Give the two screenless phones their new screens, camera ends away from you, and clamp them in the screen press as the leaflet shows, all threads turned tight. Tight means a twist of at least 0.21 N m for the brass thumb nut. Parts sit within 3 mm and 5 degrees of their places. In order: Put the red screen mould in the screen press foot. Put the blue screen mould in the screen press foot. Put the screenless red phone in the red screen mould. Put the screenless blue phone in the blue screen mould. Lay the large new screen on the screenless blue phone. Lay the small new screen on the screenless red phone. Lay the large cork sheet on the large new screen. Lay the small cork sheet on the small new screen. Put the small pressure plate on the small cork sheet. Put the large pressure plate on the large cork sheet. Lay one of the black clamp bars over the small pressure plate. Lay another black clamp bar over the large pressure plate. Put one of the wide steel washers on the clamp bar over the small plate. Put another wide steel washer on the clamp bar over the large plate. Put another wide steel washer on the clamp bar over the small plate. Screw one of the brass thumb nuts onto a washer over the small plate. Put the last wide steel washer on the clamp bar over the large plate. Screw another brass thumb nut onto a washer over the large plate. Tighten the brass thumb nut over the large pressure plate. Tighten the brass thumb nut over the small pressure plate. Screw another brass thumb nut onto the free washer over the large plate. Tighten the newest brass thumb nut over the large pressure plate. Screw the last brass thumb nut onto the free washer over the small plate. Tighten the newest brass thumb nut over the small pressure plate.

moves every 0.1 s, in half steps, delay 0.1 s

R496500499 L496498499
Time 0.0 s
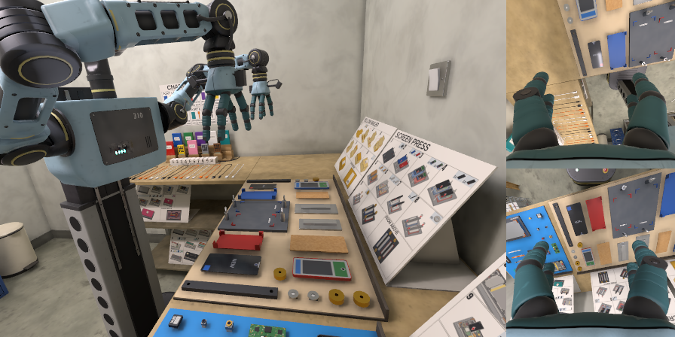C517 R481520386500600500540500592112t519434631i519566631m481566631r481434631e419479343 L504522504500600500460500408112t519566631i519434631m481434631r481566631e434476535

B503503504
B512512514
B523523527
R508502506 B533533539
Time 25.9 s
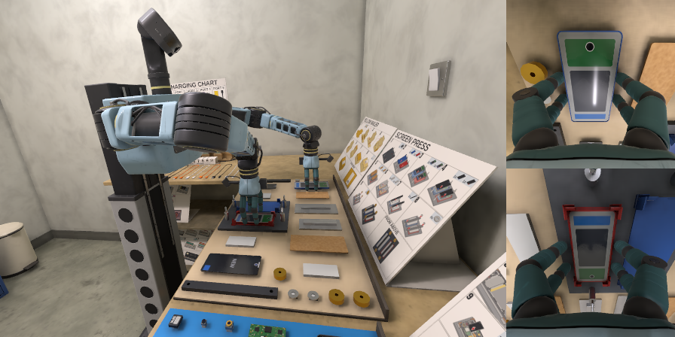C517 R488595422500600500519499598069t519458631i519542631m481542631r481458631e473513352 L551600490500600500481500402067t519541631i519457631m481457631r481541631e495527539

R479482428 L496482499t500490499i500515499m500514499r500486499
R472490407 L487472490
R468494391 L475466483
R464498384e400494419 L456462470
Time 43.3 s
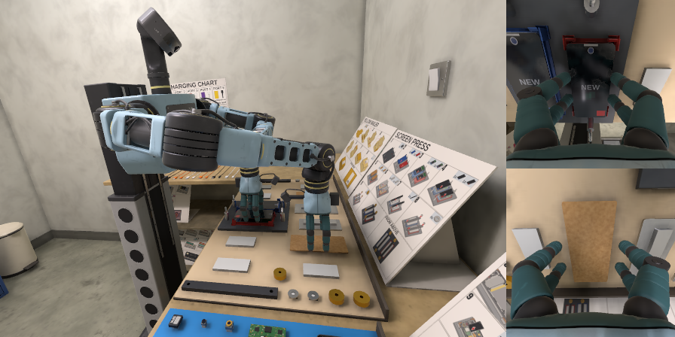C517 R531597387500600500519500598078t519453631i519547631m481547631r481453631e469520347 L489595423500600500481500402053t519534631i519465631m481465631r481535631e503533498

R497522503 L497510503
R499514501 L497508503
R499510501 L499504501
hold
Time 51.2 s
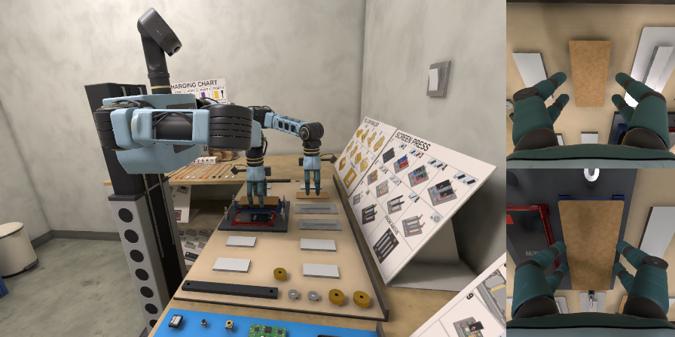C517 R493593446500600500518500598067t519459631i519542631m481542631r481459631e482518373 L546593465500600500482500402067t519542631i519458631m481458631r481542631e501527526

hold
R497500500 L497502500
R499504499 L497510500
R499510499 L496518501
R499514499 L496524501
R497516500 L497526500
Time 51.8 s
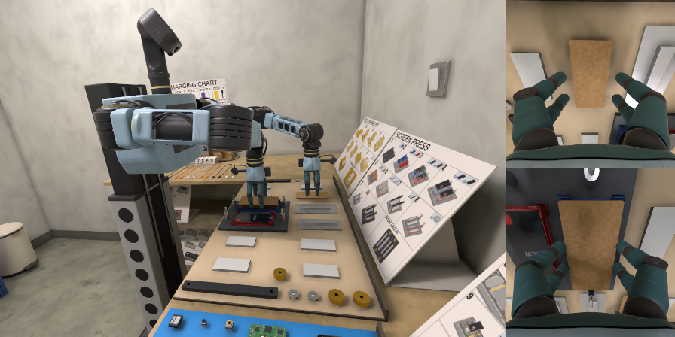C517 R493594446500600500518500598067t519459631i519542631m481542631r481459631e482519374 L546595465500600500482500402067t519542631i519458631m481458631r481542631e501527526

R497514500 L497524500
R497510500 L497520500
R499506499 L497512500
L499506499
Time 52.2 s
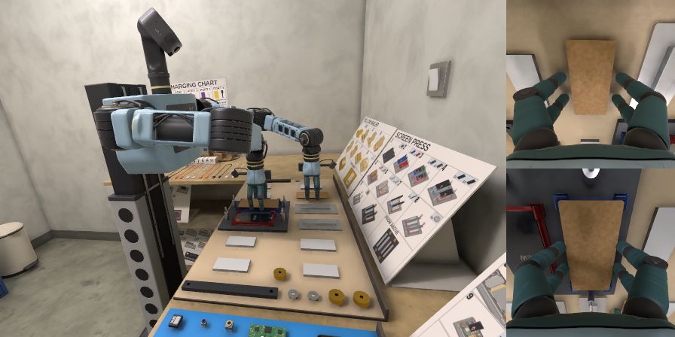C517 R493596447500600500518500598067t519459631i519542631m481542631r481459631e482520374 L546599465500600500481500402067t519542631i519458631m481458631r481542631e501529525

hold
hold
hold
Rt500503500i500496500m500496500r500503500 Lt500495500i500505500m500505500r500495500
R497496500t500501500i500499500m500499500r500501500 L500500500
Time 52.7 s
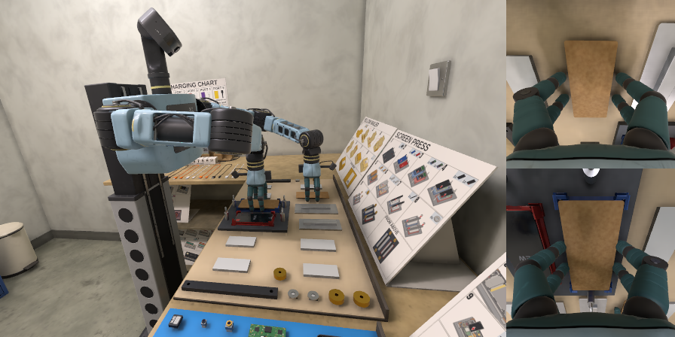C517 R493597447500600500518500598067t519459631i519542631m481542631r481459631e482520374 L546600465500600500482500402067t519542631i519458631m481458631r481542631e501529525

R496486499t500499500i500501500m500501500r500499500 Lt500495500i500505500m500505500r500495500
R499474499t500497500i500503500m500503500r500497500 Li500503500m500503500r500496500
R510462490t500495500i500505500m500505500r500495500 Lt500494499i500509499m500509499r500491499
R524454482t500494500i500505500m500505500r500495500 Lt500491499i500514498m500514498r500486498
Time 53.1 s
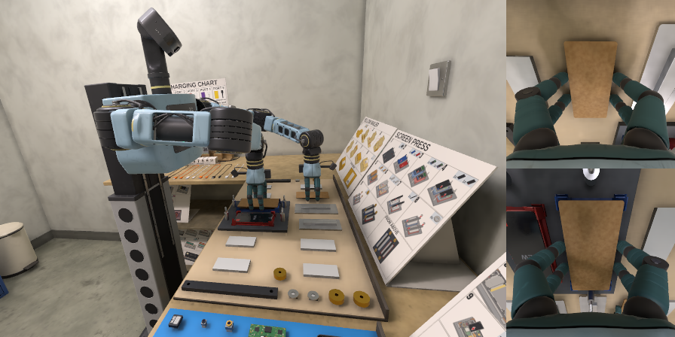C517 R493595447500600500518500598069t519458631i519543631m481543631r481458631e482519374 L546600465500600500482500402059t519537631i519462631m481462631r481537631e501529525

R544452465t500496500i500502500m500503500 Lt500491499i500515498m500514498r500486498
R564452451e492472466 Lt500493500i500513499r500488499
R584460437e489476463 Lt500495499i500510499m500509499r500491499
R597468427e487482465 L499498499t500497500i500507500m500507500r500494500
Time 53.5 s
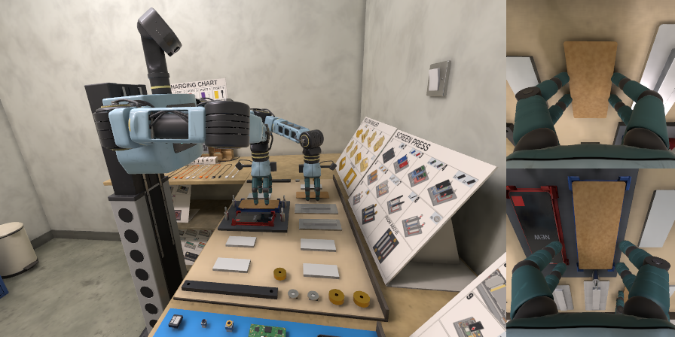C517 R499587442500600500518500598078t519453631i519547631m481547631r481453631e481515369 L546601465500600500482500402055t519535631i519464631m481464631r481535631e501529525

R605482421e490494473 L499488499t500501500i500499500m500499500r500501500
R608496419e493504482 L497478497t500499500i500502500m500502500r500498500
R608512419499502499500e499512496 L487464493t500496500i500507500m500506500r500494500
R605524421 L476456484t500492500i500513499m500512499r500488499
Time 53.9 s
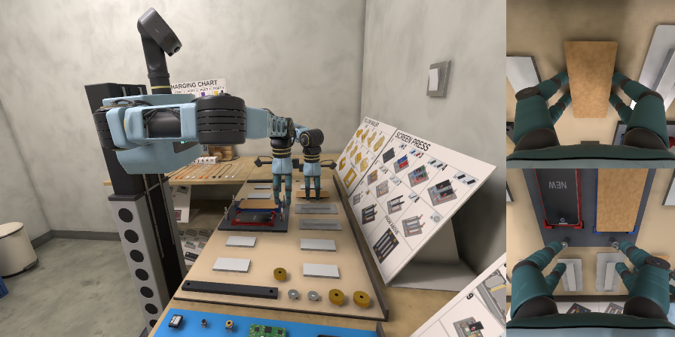C517 R520584427499600501518500598078t519453631i519547631m481547631r481453631e479514364 L546598465500600500481500402058t519536631i519463631m481463631r481537631e501528525

R592532428 L456448470t500492499i500514498m500514498r500487498
R580536438 L439446459i500512498m500512498
R558536454 L423446444t500495499i500509499m500509499r500491499
R540532469 L410450437t500496499i500507499m500506499r500494499
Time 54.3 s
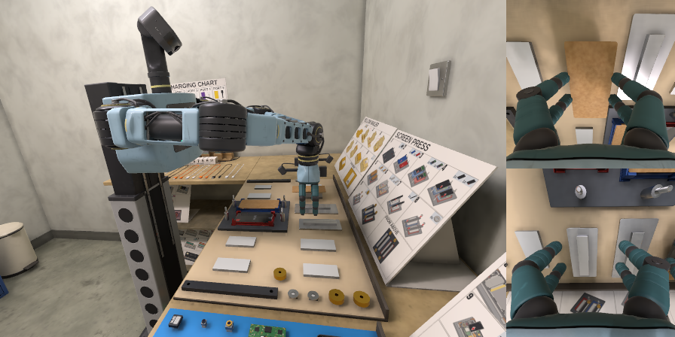C517 R534588416499600500519500598078t519453631i519547631m481547631r481453631e479517365 L541591461500600500482500402055t519535631i519464631m481464631r481535631e501526526

R520522483 L404456432t500498500i500505500m500505500r500495500
L400464430i500504500m500504500r500496500
L399476429t500496500i500506499m500506499r500493499
L400486430t500494500i500509499m500509499r500490499
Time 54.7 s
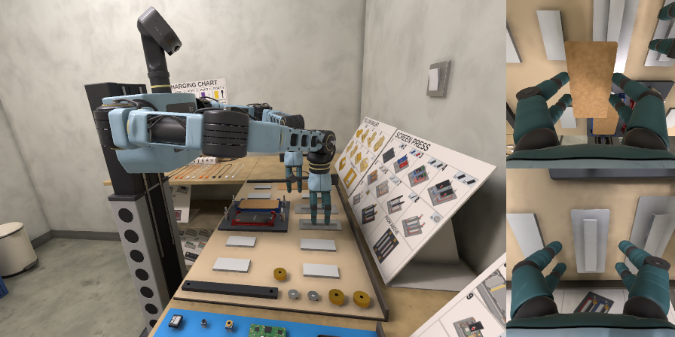C517 R540592412500600500519500598078t519453631i519547631m481547631r481453631e480520367 L523583448501600500482500402057t519536631i519463631m481463631r481536631e503524521

L400496430t500493500i500511499m500511499r500488499
L400506430m500510499r500489499
L400514430t500495499i500509499m500509499r500491499
L403520433t500496499i500507499m500507499r500494499
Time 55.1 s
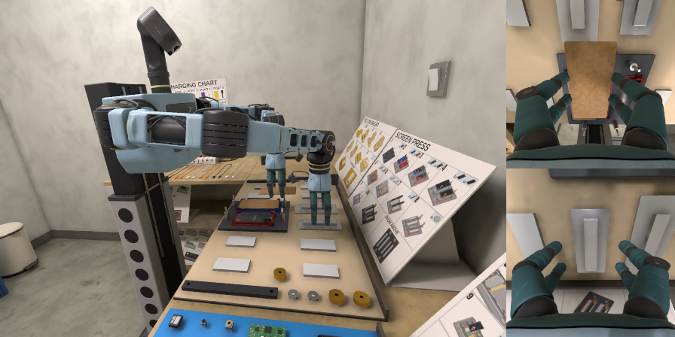C517 R540592412500600500519500598078t519453631i519547631m481547631r481453631e480520367 L506582436500600500482500402056t519535631i519464631m481464631r481535631e504526511

L411524439t500498500i500505500m500505500r500495500
L425530447m500504500r500496500
L445534462t500497500i500506500m500506500r500494500
L461534474t500494499i500509499m500509499r500490499
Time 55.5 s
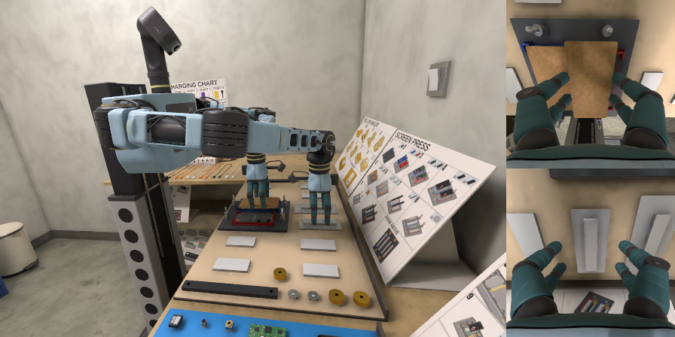C517 R540592412500600500519500598078t519453631i519547631m481547631r481453631e480520367 L493586427500600501481501402057t519536631i519464631m481463631r481536631e504528502

L479532487t500492499i500512498m500512498r500487498
L489526494
L497518500t500494500i500510499m500510499r500490499
Lt500496499i500508499m500507499r500492499
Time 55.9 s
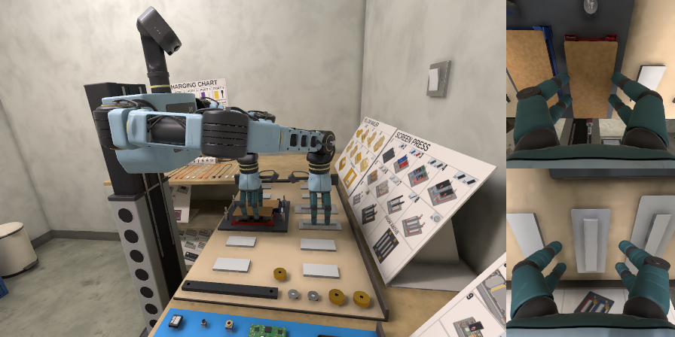C517 R540592412500600500519500598078t519453631i519547631m481547631r481453631e480520367 L488592423500600500482500402055t519536631i519464631m481464631r481535631e503532497

Lt500497500i500506500m500505500r500494500
Li500505500r500495500
Lr500494499
Lt500495500i500508499m500508500r500492499
Lt500494500i500510499m500510499r500490499
R499498501
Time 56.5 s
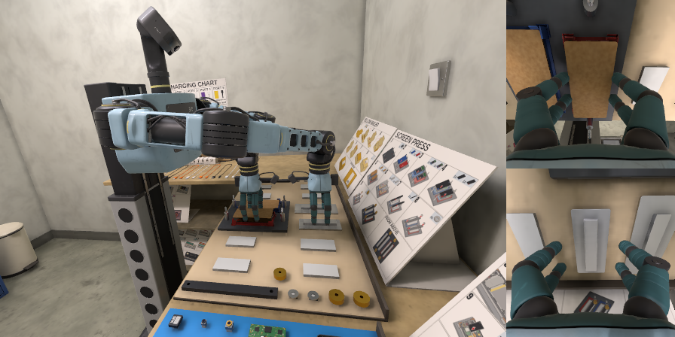C517 R540592412500600500519500598078t519453631i519547631m481547631r481453631e480520367 L488593423500600500481500402056t519536631i519464631m481464631r481536631e503532498

R497498503 Lt500495499i500509499m500509499r500491499
L500498503t500496499i500508499m500507499r500493499
Lt500497499i500506499m500506499r500494499
Lm500505499r500495499
Lm500506499r500494499
L497500500t500495500i500508499m500508499r500492499
R499502501t500513500i500489500m500489500r500512500 L497502500i500509499m500509499r500491499
